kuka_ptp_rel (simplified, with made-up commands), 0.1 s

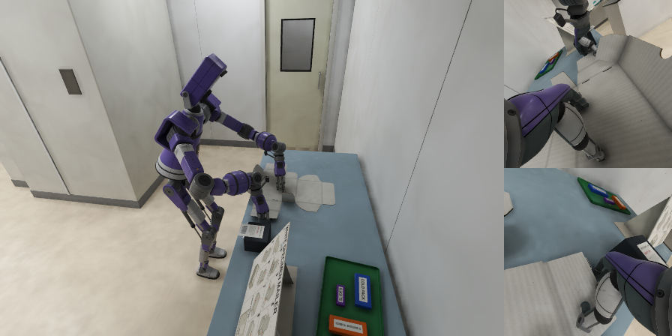R joints 72 49 -78 100 37 -86 111, 474 -253 2, -10 15 -98, 56 -81 -18, 31, tips 15 15 107, 16 78 108, 6 43 74, -10 40 66. L joints 65 25 -54 75 75 -62 -47, 520 41 16, 1 -1 -100, -22 98 -1, 86, tips 15 3 125, 21 -98 126, 3 -99 125, -12 -100 122. Torso joints 476. Base. Camera 675 -1299 995, -19 82 -54, 98 20 -4

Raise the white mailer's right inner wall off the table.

R: PTP_REL {A1 0.32, A2 -0.08, A3 0.25, A4 0.65, A5 0.27, A6 -0.89, A7 0.11}
R: GRIP(30.2)
L: GRIP(84.9)
